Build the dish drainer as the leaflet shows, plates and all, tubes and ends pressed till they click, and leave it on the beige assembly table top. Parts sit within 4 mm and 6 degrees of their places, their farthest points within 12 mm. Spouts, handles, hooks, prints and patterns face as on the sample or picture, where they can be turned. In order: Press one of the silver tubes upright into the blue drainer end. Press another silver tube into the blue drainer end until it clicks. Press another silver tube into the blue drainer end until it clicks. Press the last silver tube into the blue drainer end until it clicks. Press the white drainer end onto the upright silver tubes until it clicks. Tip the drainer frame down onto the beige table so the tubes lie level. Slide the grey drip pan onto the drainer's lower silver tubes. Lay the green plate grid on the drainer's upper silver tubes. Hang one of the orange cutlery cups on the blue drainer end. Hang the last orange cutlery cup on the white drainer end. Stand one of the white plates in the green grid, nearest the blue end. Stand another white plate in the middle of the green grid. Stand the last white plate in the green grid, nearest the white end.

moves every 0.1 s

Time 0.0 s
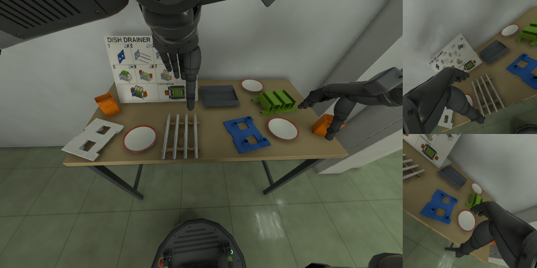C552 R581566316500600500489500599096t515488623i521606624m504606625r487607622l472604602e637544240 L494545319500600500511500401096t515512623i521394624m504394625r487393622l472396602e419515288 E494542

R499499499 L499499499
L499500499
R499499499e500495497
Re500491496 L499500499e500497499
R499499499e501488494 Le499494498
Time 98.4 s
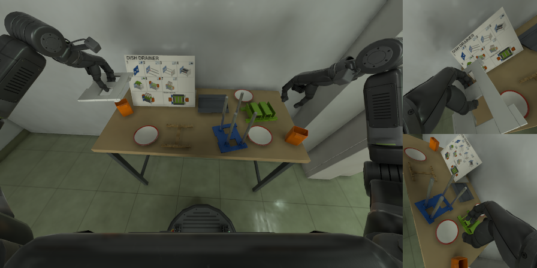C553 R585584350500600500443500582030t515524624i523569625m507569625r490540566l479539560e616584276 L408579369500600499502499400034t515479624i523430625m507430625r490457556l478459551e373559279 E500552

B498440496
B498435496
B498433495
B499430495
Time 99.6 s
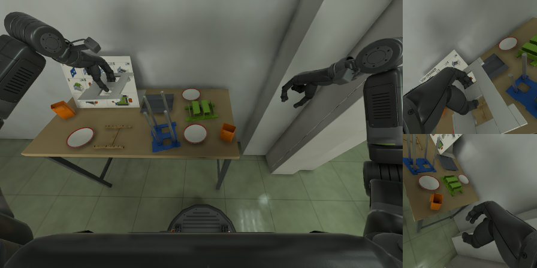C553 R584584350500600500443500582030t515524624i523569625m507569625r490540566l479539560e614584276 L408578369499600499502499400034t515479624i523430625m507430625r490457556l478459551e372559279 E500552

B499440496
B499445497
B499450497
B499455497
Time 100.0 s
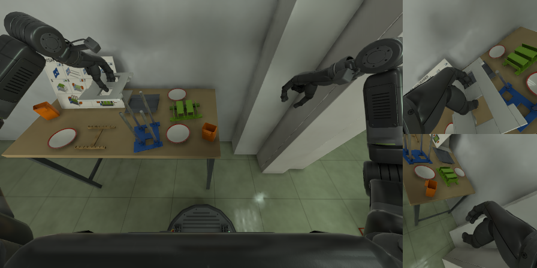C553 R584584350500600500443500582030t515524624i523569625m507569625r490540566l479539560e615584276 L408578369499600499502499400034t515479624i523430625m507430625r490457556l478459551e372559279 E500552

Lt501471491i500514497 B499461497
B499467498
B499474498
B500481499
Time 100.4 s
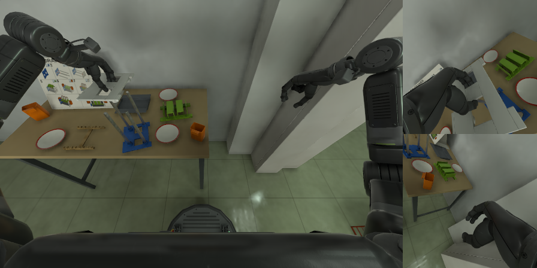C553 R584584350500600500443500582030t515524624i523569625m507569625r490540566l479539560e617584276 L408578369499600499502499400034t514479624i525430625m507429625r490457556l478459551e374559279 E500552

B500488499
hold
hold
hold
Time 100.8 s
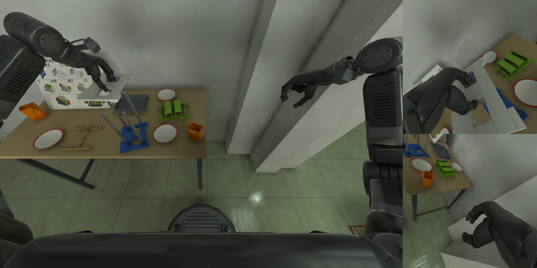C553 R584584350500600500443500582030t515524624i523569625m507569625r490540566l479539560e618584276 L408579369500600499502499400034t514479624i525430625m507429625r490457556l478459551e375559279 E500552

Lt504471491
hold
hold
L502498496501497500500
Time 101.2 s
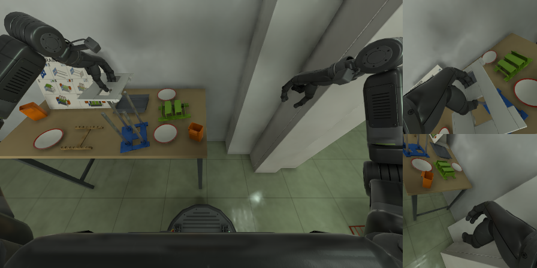C553 R585584350500600500443500582030t515524624i523569625m507569625r490540566l479539560e618584275 L408578369500600499502499400034t515479624i525430625m507429625r490457556l478459551e376559279 E500552

L501498493501494500500
L498498489500491501500
L496500487500489501500
L496504488500488500500
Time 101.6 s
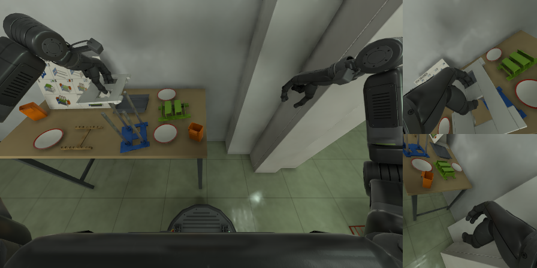C553 R585584350500600500443500582030t515524624i523569625m507569625r490540566l479539560e619584275 L407579365499600500516500401034t515479624i525430625m507429625r490457556l478459551e374559278 E500552

L496509490500489500500
L497512492500492500500
L498512494499495501500t504471491i497514496m498514495
L498508496499497500500
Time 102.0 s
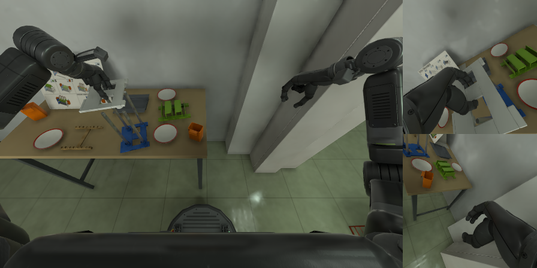C553 R585584350500600500443500582030t515524624i523569625m507569625r490540566l479539560e619584276 L406584362498600499526500403034t515479624i524430625m506429625r490457556l478459551e373560275 E500552

L500505497500498500500
hold
hold
hold
hold
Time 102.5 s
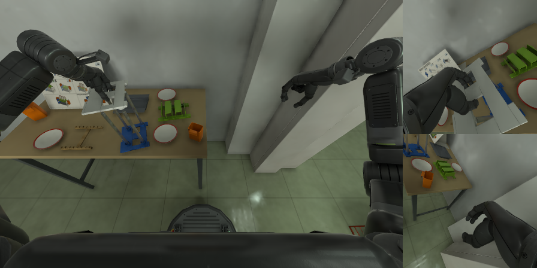C553 R585584350500600500443500582030t515524624i523569625m507569625r490540566l479539560e618584276 L406585362499600500527500404034t516479624i523429625m505430625r490457556l478459551e373561275 E500552

L499501499
L499505499501501499500
L499507499
L499507499
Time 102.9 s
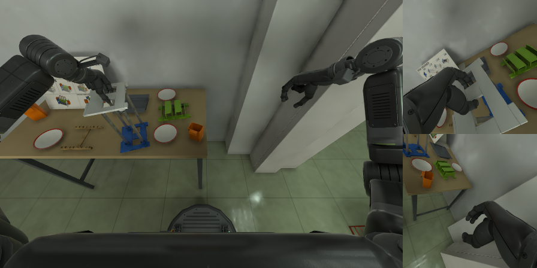C553 R585584350500600500443500582030t515524624i523569625m507569625r490540566l479539560e619584276 L406587362500600500526500404034t516479624i523429625m505430625r490457556l478459551e372562274 E500552

L499507499
L500506499
L501506499
L500507499
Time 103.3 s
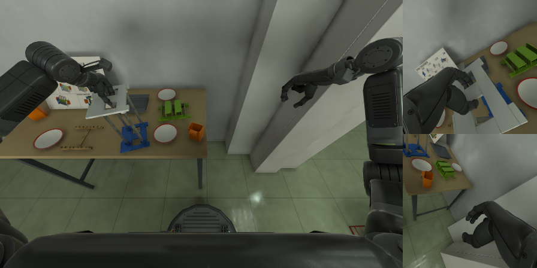C553 R585584350500600500443500582030t515524624i523569625m507569625r490540566l479539560e618584276 L406591362500600500526500404034t516479624i523429625m505430625r490457556l478459551e372563273 E500552

L500505499
Lt502471491i499515496m500513496
hold
hold
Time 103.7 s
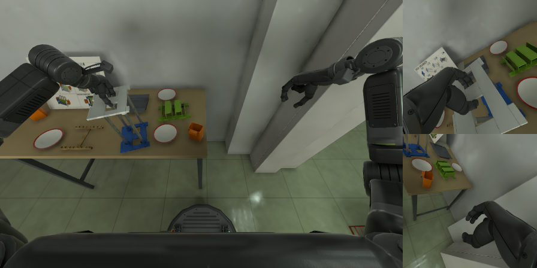C553 R585584350500600500443500582030t515524624i523569625m507569625r490540566l479539560e618584276 L406592362500600500526500404034t516479624i524430625m506430625r490457556l478459551e372563273 E500552

L500501499t503460484i498521493m500519492
L500504499t504456481i497523492m500521491
L500507499t504454480i497525492m499523491
L500509499500501500500
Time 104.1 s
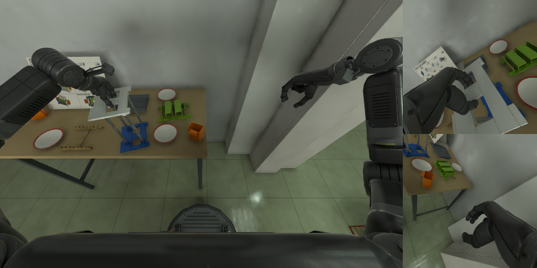C553 R585584350500600500443500582030t515524624i523569625m507569625r490540566l479539560e618584276 L406593362500600501526501404033t515478624i524430625m506430625r490457556l478459551e372564272 E500552

L500510499t504454479
L500513499
L500515499
L499518499t505454480m500523490
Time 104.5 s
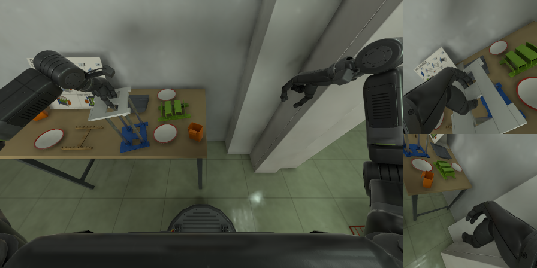C553 R584584351500600500443500582030t515524624i523569625m507569625r490540566l479539560e618585277 L405594363500600502526502403033t515478624i524430625m505430625r490457556l478459551e371564273 E500552

hold
hold
hold
L499509500
L499502499
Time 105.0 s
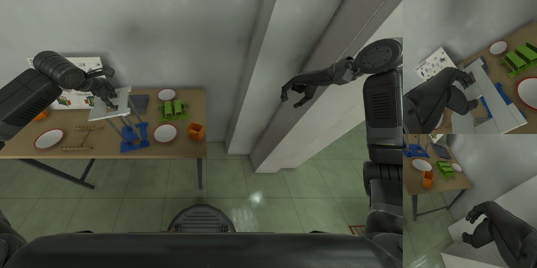C553 R584584350500600500443500582030t515524624i523569625m507569625r490540566l479539560e618585277 L405594363500600502526502403033t515478624i524430625m505430625r490457556l478459551e371564273 E500552

L500497499
L500493499
L500491499
L500490499
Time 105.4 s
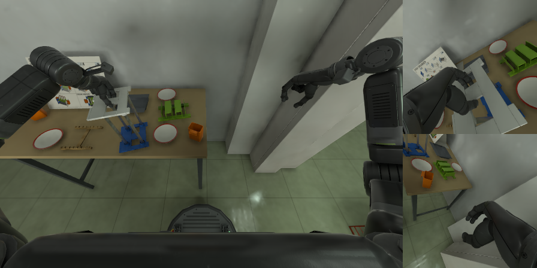C553 R585584350500600500443500582030t515524624i523569625m507569625r490540566l479539560e619584275 L406593362500600500526500403033t515479624i524430626m505430625r490457556l478459551e372563272 E500552

hold
hold
hold
hold
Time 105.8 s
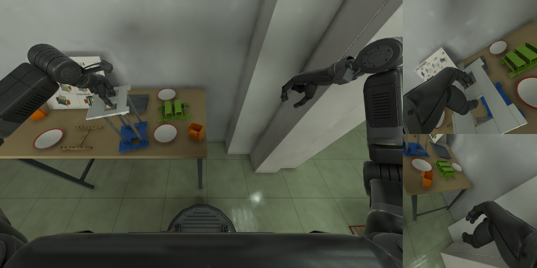C553 R585584350500600500443500582030t515524624i523569625m507569625r490540566l479539560e619584276 L406592362500600500526500403033t515479624i524430626m505430625r490457556l478459551e372563273 E500552

hold
hold
hold
hold
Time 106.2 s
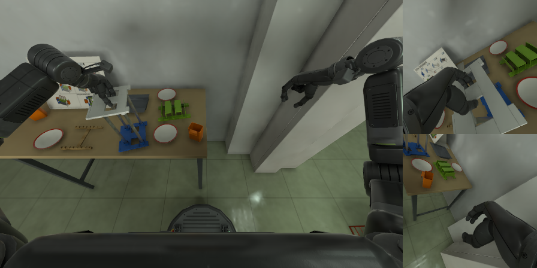C553 R585584350500600500443500582030t515524624i523569625m507569625r490540566l479539560e619584275 L406591362500600500526500403033t515479624i524430626m505430625r490457556l478459551e372563272 E500552

hold
L500500499500499500500t502472492i498514496m501513495
L501502499500498500500t500497500i500501500m500501500
L501504499500498500500t500501500i500499500m500499500
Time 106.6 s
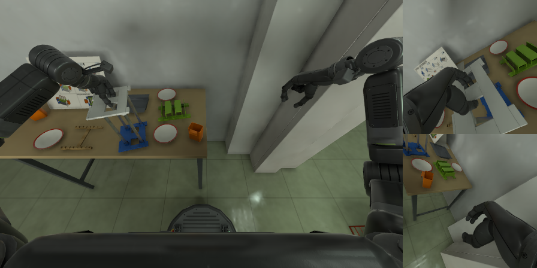C553 R585584350500600500443500582030t515524624i523569625m507569625r490540566l479539560e619584275 L406592362500600500527500404035t515480625i524430626m506430625r490457556l478459551e372564273 E500552

L501503499500498500500t500501500i500498500m499499500
L501503498t500501500i500498500m499498500
L501505498i500497500m499498500
L500507499t501506499i500493499m500492499r500502502l500501502
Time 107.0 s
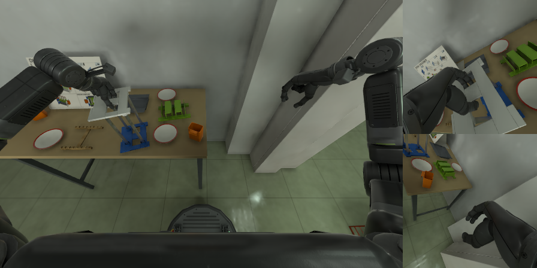C553 R585584350500600500443500582030t515524624i523569625m507569625r490540566l479539560e618584276 L406594362500600500528500404040t515482625i524427626m504427626r490457556l478459551e372564273 E500552

L500507499t500504499m501491499r500502506l500502505
L500506499t500502500i500497500m502491500r500500505l500501504
L500505499m502496500r500500503
L500503499t500499500m501502500r500500502l501500502
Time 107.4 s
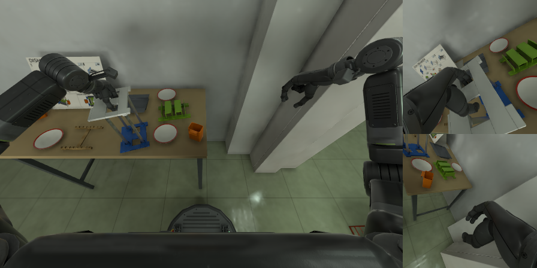C553 R585584350500600500443500582030t515524624i523569625m507569625r490540566l479539560e618584276 L406597362500600500528500404051t515486624i524422625m506417625r490459561l478460555e372565272 E500552

Lt500499500m500504500r500500502
Lt500499500m500504500r500500502l500500502
Lr500500502l500500502
Lr500500502
Lt500495500i500506500m500505500r500501502l501501502
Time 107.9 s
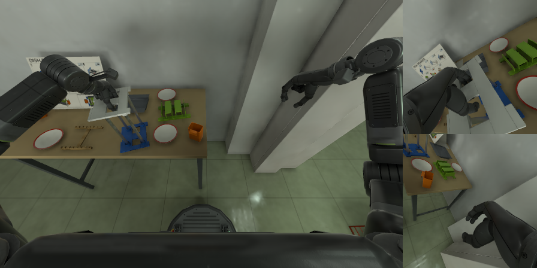C553 R585584350500600500443500582030t515524624i523569625m507569625r490540566l479539560e618584276 L406598362500600500529500404047t515485624i524422625m506422625r490459565l478460558e372565272 E500552

Lt500489500i500511500m500510500
Lt500488500i500512500m500512500
Lt500491500i500506500m500505500
Lt500502500i500504500m500505500
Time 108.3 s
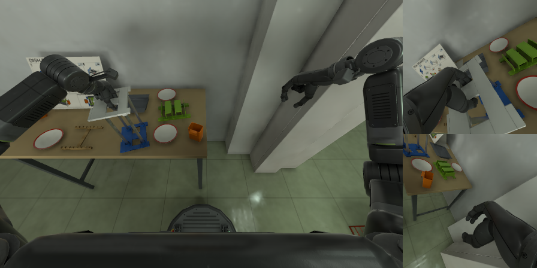C553 R585584350500600500443500582030t515524624i523569625m507569625r490540566l479539560e618584276 L406597362500600500528500404025t515474625i524434626m506433625r490460566l479461560e372565272 E500552

Lt501494498i499503499m500502499l500500499
Lt502484495i499508497m500507497r500500497l500500498
Lt502474491i498512495m499510495l501500497
Li498512496r500500497
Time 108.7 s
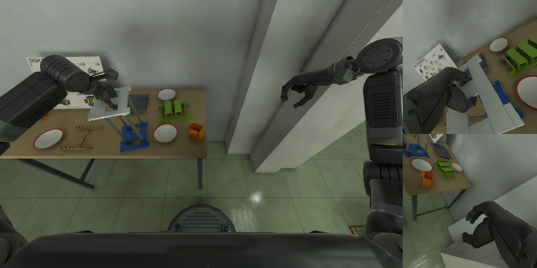C553 R585584350500600500443500582030t515524624i523569625m507569625r490540566l479539560e619584276 L406598362500600500529500404015t515468623i524435624m506440622r490460564l479461558e372565272 E500552

Lt502479493i498514496m500506498r500500497l501499497
Lt503479492i498516495m500506498r500500497
Lr500500497l500500498
L500493498t504481493i498514496r500500497l500500498e499494500
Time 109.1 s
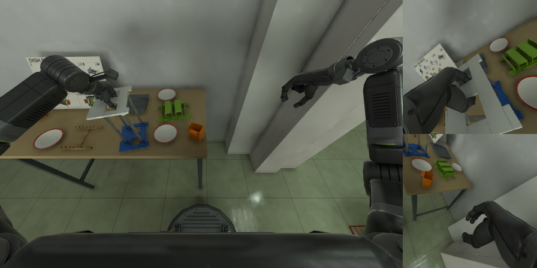C553 R585584350500600500443500582030t515524624i523569625m507569625r490540566l479539560e619584276 L406598362500600500529500404013t514467622i523436624m506441622r490460560l479461555e372565272 E500552

L500484498t503484495i499511498m500504499l500500498
L496474499500502501500t503486496i499510498m500503500r500499498l500499498
L491466500499506503500t502488497i499510498m500502500
L482466500499510506500t502491498i499509498m500502500r500499499l500499499
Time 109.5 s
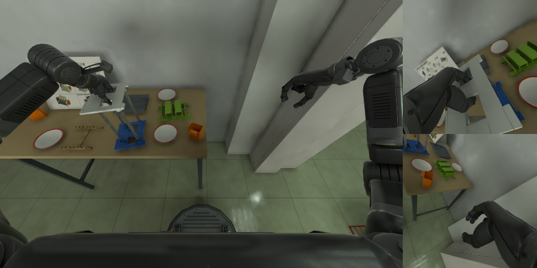C553 R585584350500600500443500582030t515524624i523569625m507569625r490540566l479539560e619585275 L404590362498600500525500403015t515468623i524435625m506440623r490459558l479460552e372562273 E500552

L474475499499513509500t502493498i499507498m500501499r499499499l500499499
L471491499499514510500t502494499i499506499m500500499
L473506499499513509500t502495499i499505499r500499499l500499499
L481513499499510508500t502493499i498508499r500499499
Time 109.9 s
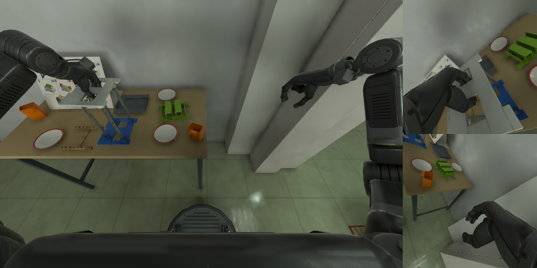C553 R585584350500600500443500582030t515524624i523569625m507569625r490540566l479539560e619585275 L393586362485599499507500400017t515470623i524435625m506440623r490459557l478459551e370560269 E500552

L490511499500507508500t502491498i498509498
L497506499500503511500t501489498i498510498m500502500r500499499
L501503499500501515500i499509498
L502501499500500518500t501490498i499508498
